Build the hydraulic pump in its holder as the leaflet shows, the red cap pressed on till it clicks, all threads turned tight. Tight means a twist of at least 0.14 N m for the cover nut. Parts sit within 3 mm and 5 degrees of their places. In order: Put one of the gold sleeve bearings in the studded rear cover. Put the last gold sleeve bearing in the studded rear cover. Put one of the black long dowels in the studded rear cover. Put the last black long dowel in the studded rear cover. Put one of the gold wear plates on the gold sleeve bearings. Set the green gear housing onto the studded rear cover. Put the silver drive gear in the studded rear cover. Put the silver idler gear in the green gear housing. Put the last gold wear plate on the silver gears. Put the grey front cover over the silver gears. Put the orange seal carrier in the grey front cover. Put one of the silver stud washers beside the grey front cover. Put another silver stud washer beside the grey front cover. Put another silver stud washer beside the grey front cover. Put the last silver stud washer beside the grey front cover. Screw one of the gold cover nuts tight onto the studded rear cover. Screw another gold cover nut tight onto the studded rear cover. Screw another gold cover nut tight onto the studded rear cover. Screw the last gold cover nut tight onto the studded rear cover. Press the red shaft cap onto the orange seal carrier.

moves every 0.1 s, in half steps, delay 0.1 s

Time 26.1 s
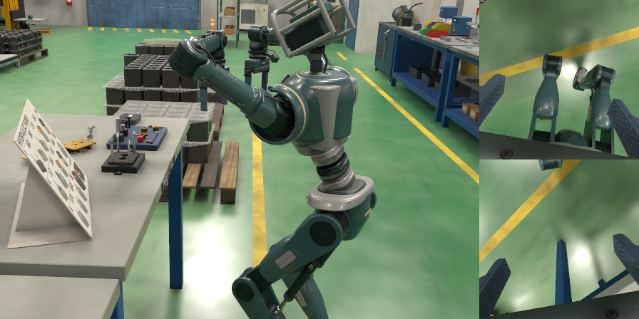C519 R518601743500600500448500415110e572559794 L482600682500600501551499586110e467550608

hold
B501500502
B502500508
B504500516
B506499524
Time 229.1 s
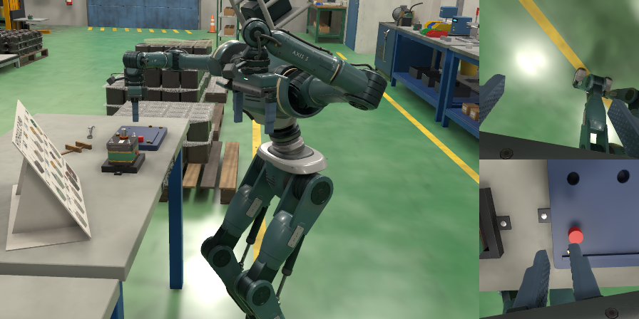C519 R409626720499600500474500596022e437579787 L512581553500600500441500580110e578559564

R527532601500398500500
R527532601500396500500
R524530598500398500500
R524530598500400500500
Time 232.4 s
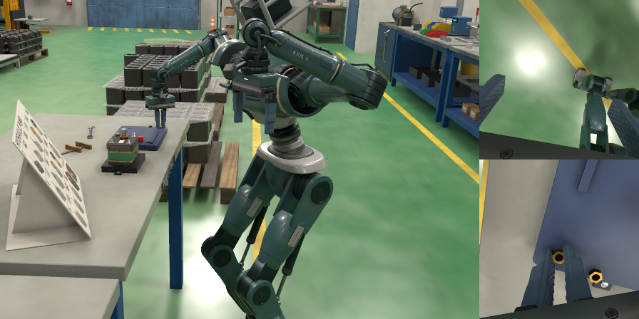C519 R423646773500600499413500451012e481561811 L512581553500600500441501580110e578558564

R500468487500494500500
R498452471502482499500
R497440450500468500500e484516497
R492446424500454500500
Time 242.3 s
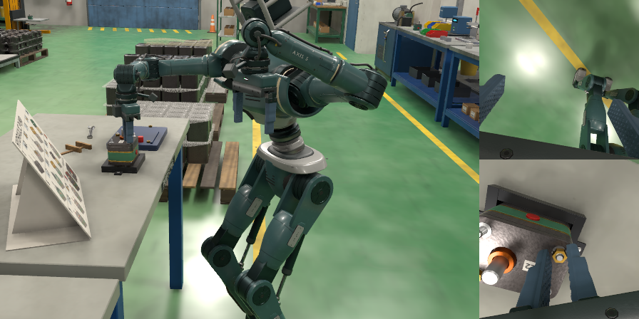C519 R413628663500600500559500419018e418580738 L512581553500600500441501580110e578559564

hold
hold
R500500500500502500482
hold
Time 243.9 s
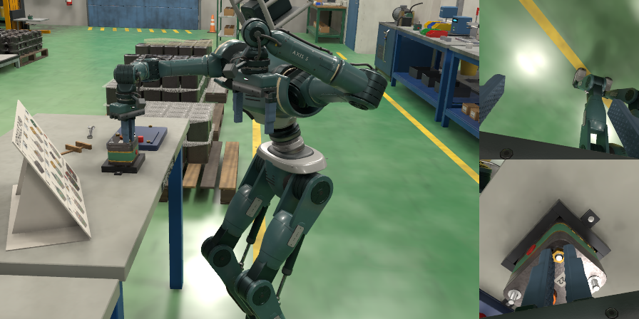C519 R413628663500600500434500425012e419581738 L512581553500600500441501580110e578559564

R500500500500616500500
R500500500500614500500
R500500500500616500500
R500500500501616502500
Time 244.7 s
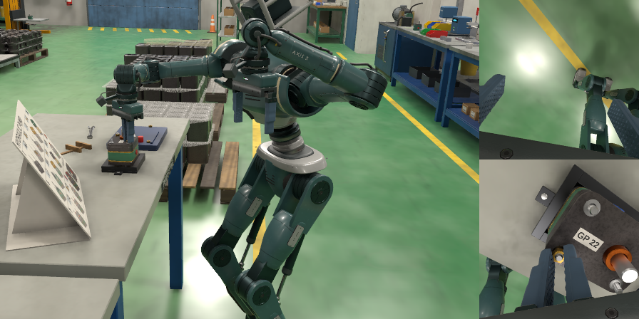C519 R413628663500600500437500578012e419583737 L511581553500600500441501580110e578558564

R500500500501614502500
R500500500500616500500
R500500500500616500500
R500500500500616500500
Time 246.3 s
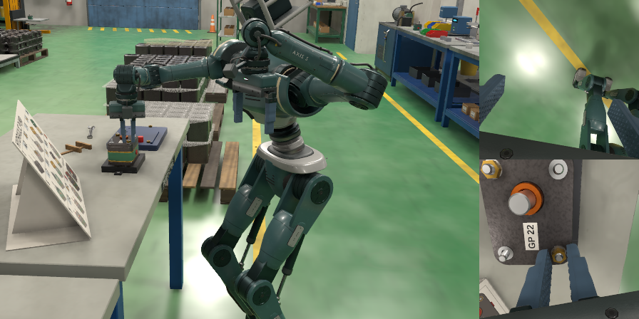C519 R413628663501600500598500520018e419587737 L512581553500600500441501580110e578558564

R500500500500428500500
R498500501500396500500
R498500501500386500500
R500500500500386500500
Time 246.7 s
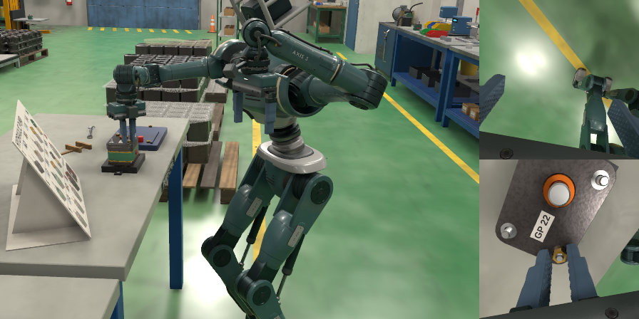C519 R413628663500600500571500570018e419586737 L512581553500600500441501580110e578558564

R500500500500386500500
R500500500500384500500
R500500500500384500500
R500500500500386500500
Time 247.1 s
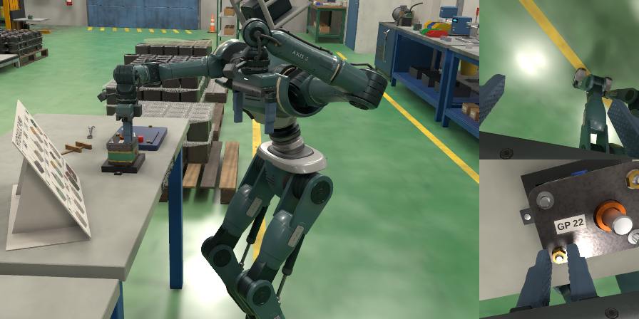C519 R413628663500600500492500600018e419585737 L512581553500600500441501580110e578558564

R500500500500384500500
R500500500500386500500
R500500500500386500500
R500500500500384500500
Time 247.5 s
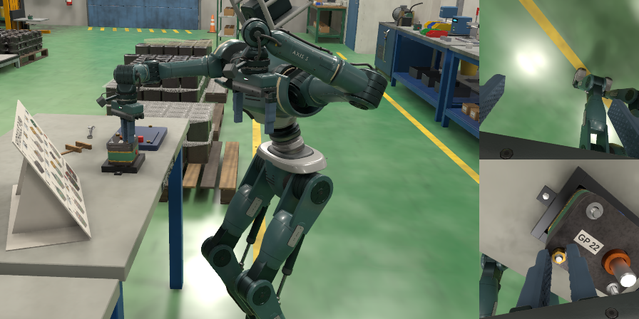C519 R413628663500600500419500558018e419583737 L512581553500600500441501580110e578558564

R500500500500384500500
R500500500500386500500
R500500500500386500500
R500500500500384500500
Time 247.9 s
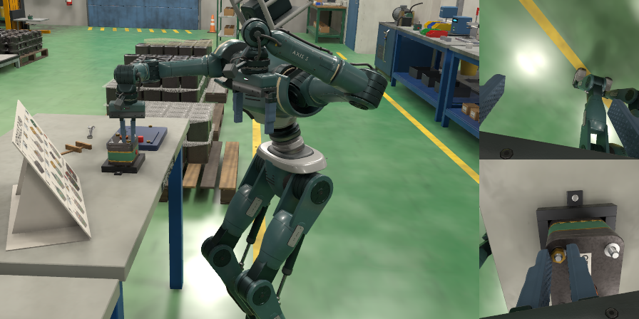C519 R413628663499600500403499475018e419582738 L512581553500600500441501580110e578558564

R500500500500384500500
R500500500500384500500
R500500500502386499500
R500500500502386499500
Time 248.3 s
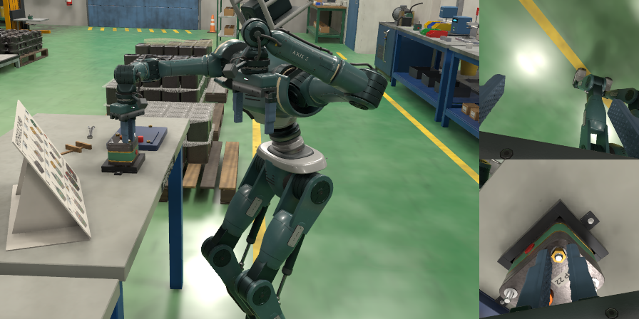C519 R413628663500600499457499410018e419581738 L512581553500600500441501580110e578558564

R502500499499386498500
R500500500499384498500
R500500500500386500500
R500500500500410500500e499492498
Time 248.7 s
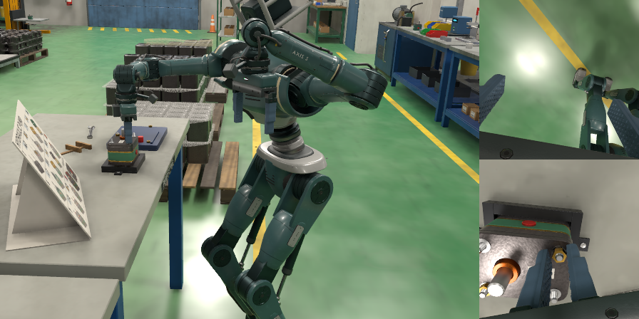C519 R413628663501600500541500409018e419580738 L512581553500600500441501580110e578558564

R500500500500456500500
hold
R500500500
hold
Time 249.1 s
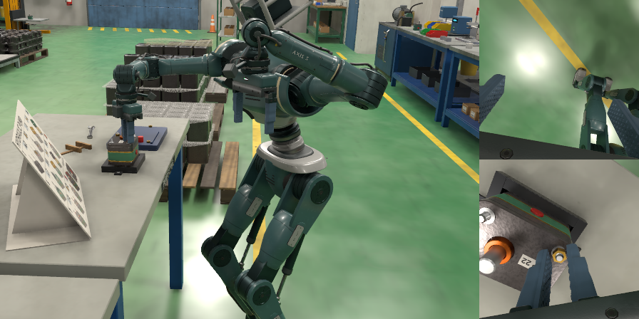C519 R413628663501600500567500425018e418579738 L512581553500600500441501580110e578558564

R500500500500500500482
hold
R500500500
hold
R500500500500526500500
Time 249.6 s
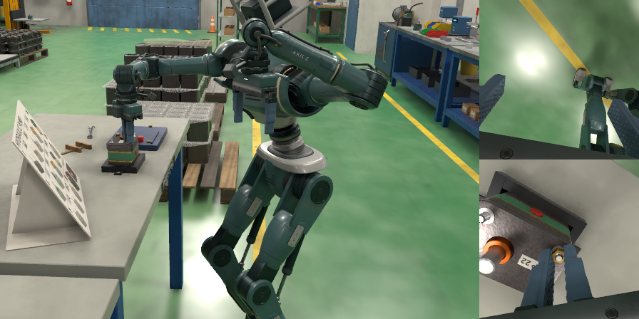C519 R413628663501600500567499426012e418579738 L512581553500600500441501580110e578558564

R500500500500572500500
R500500500500604500500
R500500500500614500500
R500500500500616500500
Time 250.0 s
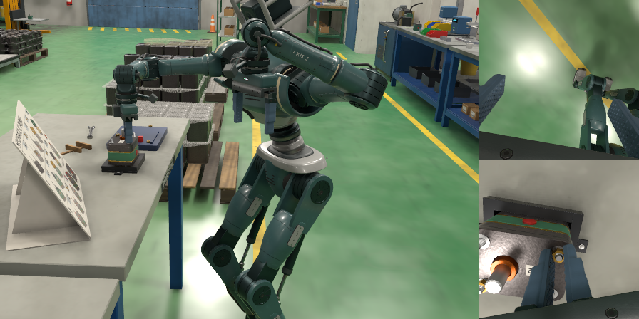C519 R413628663500600500527499404012e419580738 L512581553501600500441501580110e578558564

R500500500500616500500
R500500500500616500500
R500500500500614500500
R500500500500616500500
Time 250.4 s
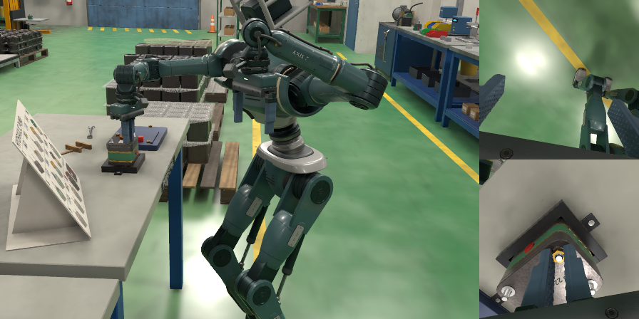C519 R413628663500600499443500418012e419581738 L512581553500600500441501580110e578558564

R500500500500614500500
R500500500500616500500
R500500500500616500500e499498498
R500500500500614500500
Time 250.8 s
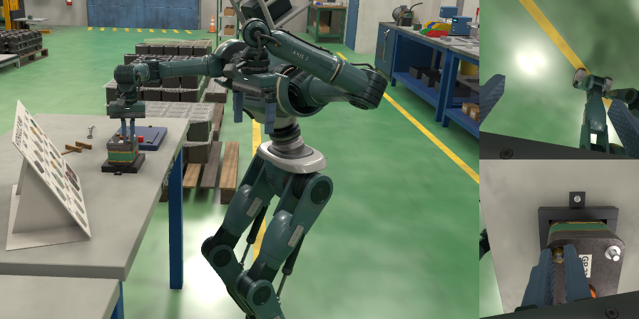C519 R413628663500600499400500492012e419582738 L512581553500600500441501580110e578558564

R500500500500616500500
R500500500500616500500
R500500500500614500500
R500500500500616500500
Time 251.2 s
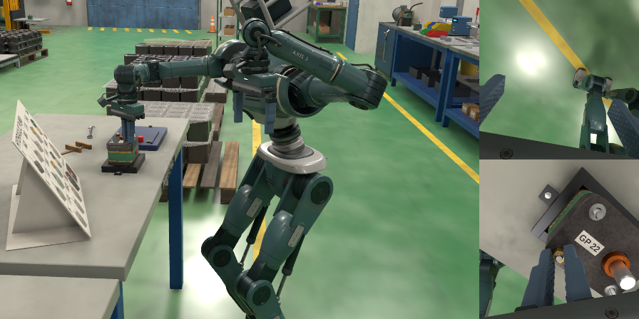C519 R413628663500600500429500570012e419583738 L512581553501600500441501580110e578559564

R498500501500614500500
R498500501500614500500
R498500501500616500500
R498500501500616500500
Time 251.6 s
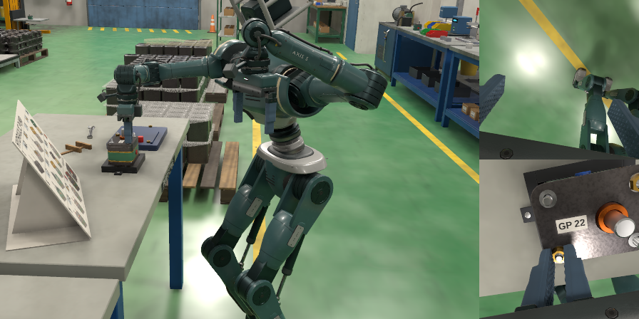C519 R414628663500600500508500600012e419584737 L512581553500600500441501580110e578559564

R498500501500616500500
R498500501500614500500
R498500501500614500500
R498500501500590500500
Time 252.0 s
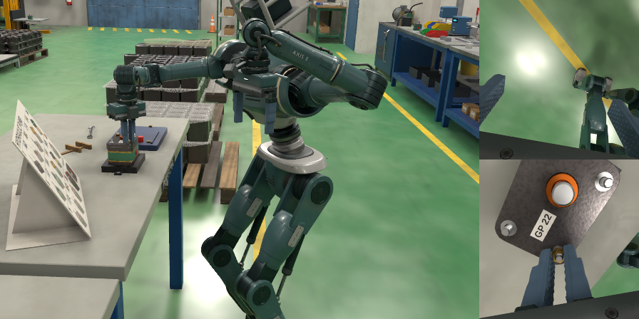C519 R413628663500600500582500558012e419586737 L512581553500600500441501580110e578559564

R500500500500544500500
hold
hold
R498500501500500500510
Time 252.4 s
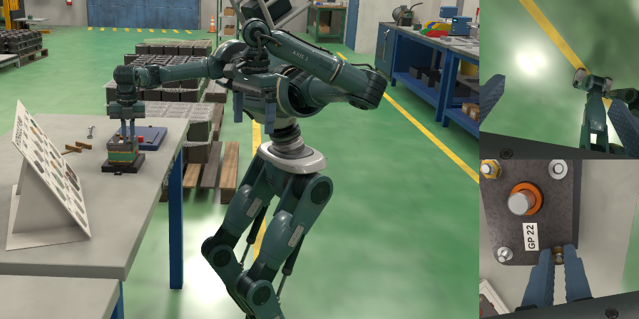C519 R413628663500600500598500520012e419587737 L512581553500600500441501580110e578559564

R498500501500500500506
hold
hold
R502500499500492500500
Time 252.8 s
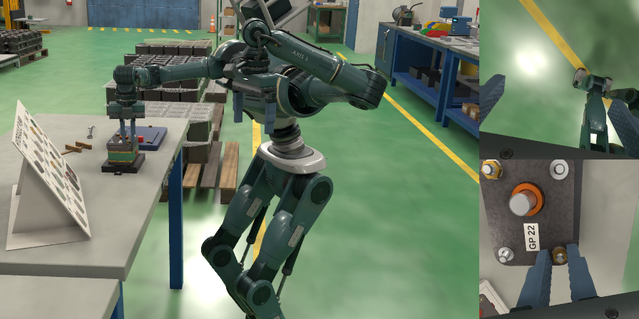C519 R413628663500600500598500520018e419587737 L511581553501600500441501580110e578559564

R502500499500452500500
R500500500500408500500
R500500500500388500500
R500500500500386500500
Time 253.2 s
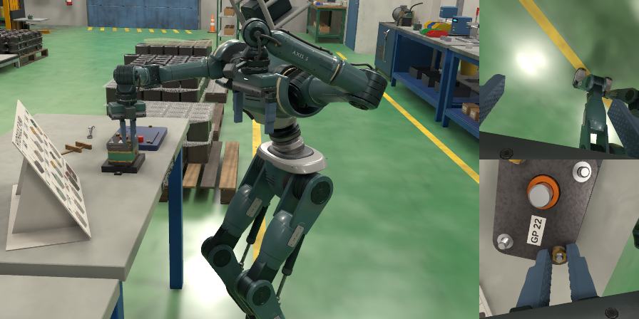C519 R413628663500600500585500553018e419587737 L512581553500600500441501580110e578559564

R500500500500384500500
R500500500500384500500
R500500500500384500500
R500500500500384500500
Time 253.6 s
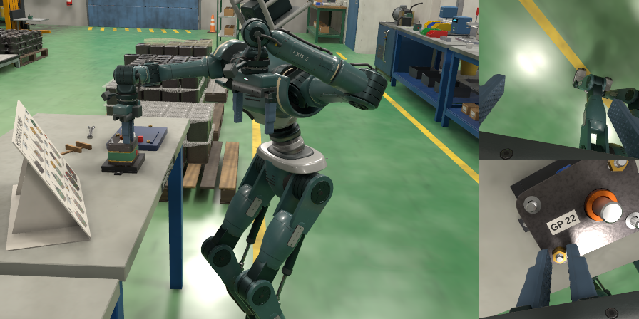C519 R413628663500600500514500599018e419585737 L512581553500600500441501580110e578559564

R500500500500386500500
R500500500500386500500
R500500500500386500500
R500500500500384500500
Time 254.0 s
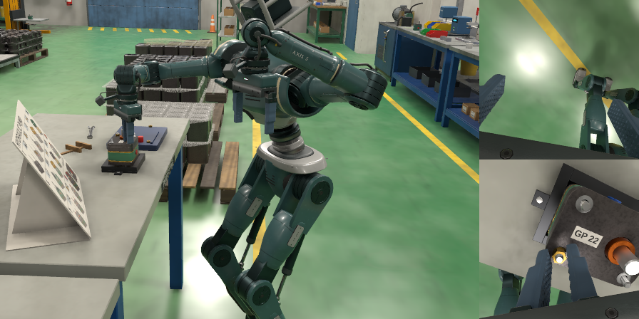C519 R413628663500600500433500574018e419584737 L512581553500600500441501580110e578559564

R500500500500386500500
R500500500500386500500
R500500500500386500500
R500500500500384500500
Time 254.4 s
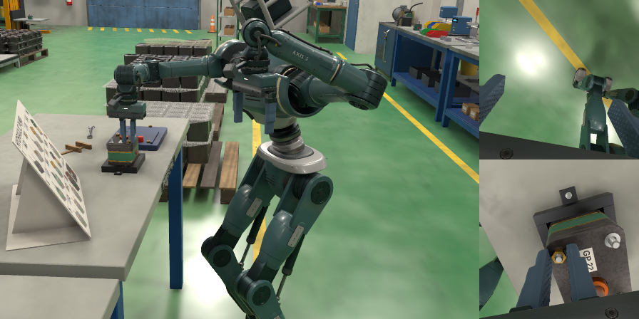C519 R413628663500600500400500497018e419582738 L512581553500600500441501580110e578559564

R500500500500384500500
R500500500500386500500e499488503
R500500500502386499500
R500500500502384499500
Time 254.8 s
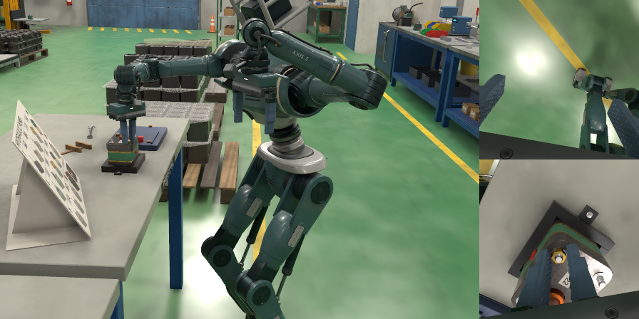C519 R413628663500600499439499421018e419581738 L512581553501600500441501580110e578559564

R500500500500384500500
R500500500500386500500
R500500500500384500500
R500500500500392500500
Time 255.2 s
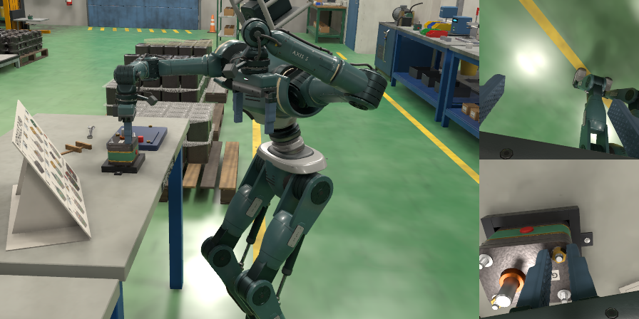C519 R413628663500600500521500402018e418580738 L512581553500600500441501580110e578559564

R500500500500434500500
R500498500500476500500
hold
R500500500
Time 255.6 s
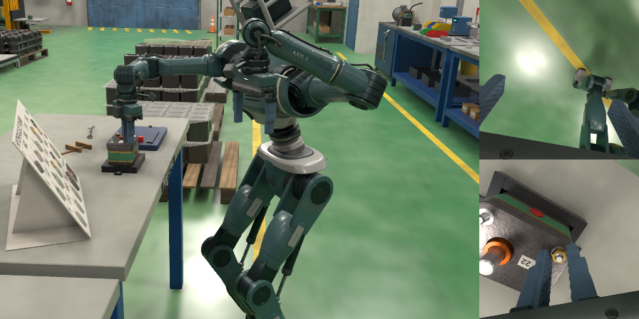C519 R413628663500600500567500425018e418579738 L512581553500600500441501580110e578559564

R500500500500500500482
hold
hold
hold
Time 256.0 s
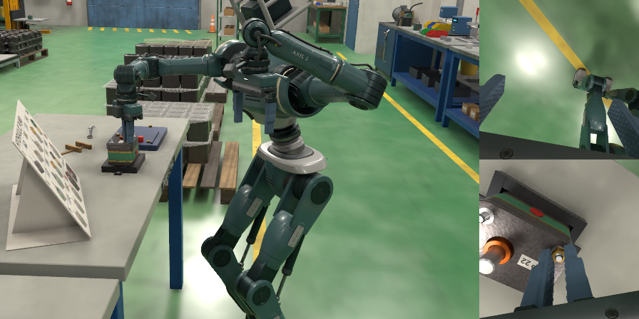C519 R413628663500600500567500426012e418579738 L512581553500600500441501580110e578559564

R500500500500508500500
R500500500500550500500
R500500500500592500500
R500500500500610500500
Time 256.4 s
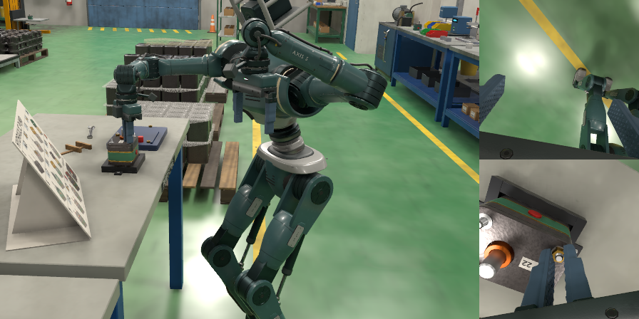C519 R413628663500600500554500416012e418579738 L512581553500600500441501580110e578559564

R500500500500614500500
R500500500500616500500
R500500500500616500500
R500500500500614500500
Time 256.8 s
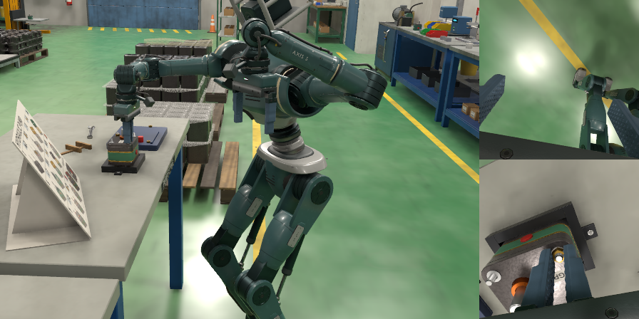C519 R413628663500600500472500404012e419581738 L512581553500600500441501580110e578559564

R500500500500614500500
R500500500500616500500
R500500500500616500500
R500500500500616500500
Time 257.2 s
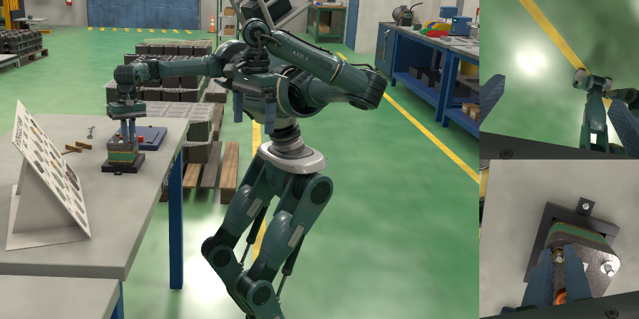C519 R413628663500600500409500459012e419582738 L512581553500600500441501580110e578559564

R499500498500614500500
R499500498501614502500e500498500
R499500498501616502500
R500500500500616500500
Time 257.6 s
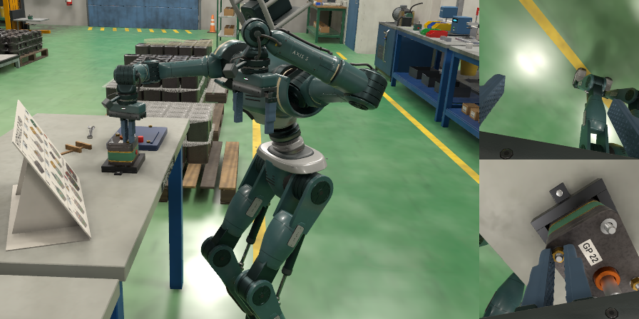C519 R413628663500600500410500544012e419583737 L512581553500600500441501580110e578559564

R498500501500614500500
R498500501501614502500
R497500499501616502500
R498500501501614502500
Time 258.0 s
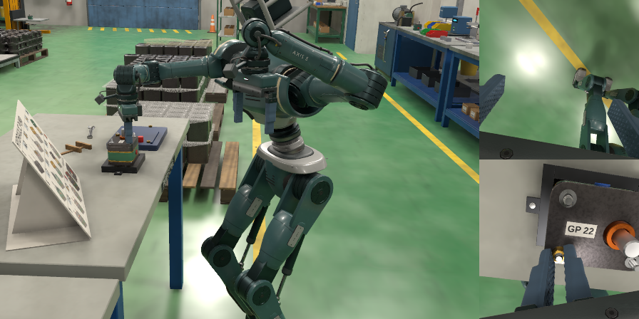C519 R414628663500600500476500597012e419584737 L512581553500600500441501580110e578559564

R498500501501616502500
R498500501501614502500
R498500501501616502500
R498500501500616500500
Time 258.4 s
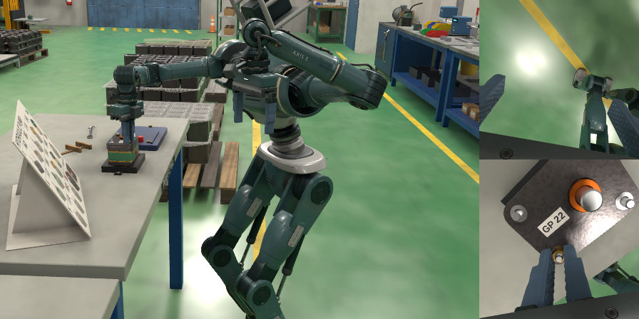C519 R414628663500600500559500581012e419586737 L512581553500600500441501580110e578559564

R498500501500606500500
R498500501500566500500
R500500500500524500500
hold
